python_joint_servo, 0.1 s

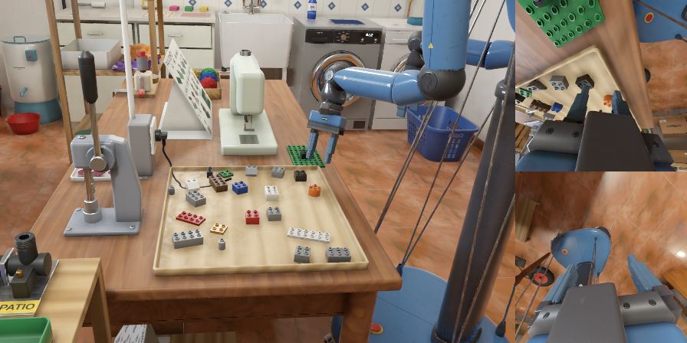R joints 2 -29 121 0 -91 -2, 253 -222 881, 0 0 -100, 0 -100 0, 94. L joints -14 -17 101 -19 -93 -66, 302 237 834, -6 35 -93, -99 -16 0, 43. Torso joints 805. Base. Camera -331 1268 1353, 58 -69 -43, -76 -65 4
right.servo_j([0.038, -0.513, 2.105, 0.000, -1.592, -0.038])
right.gripper.move(0.094)
left.servo_j([-0.241, -0.296, 1.764, -0.336, -1.615, -1.157])
left.gripper.move(0.043)
torso.move(0.805)
base.move(0.000, 0.000, 0.000)

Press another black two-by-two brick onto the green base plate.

left.servo_j([-0.051, -0.273, 1.780, -0.212, -1.610, -1.119])
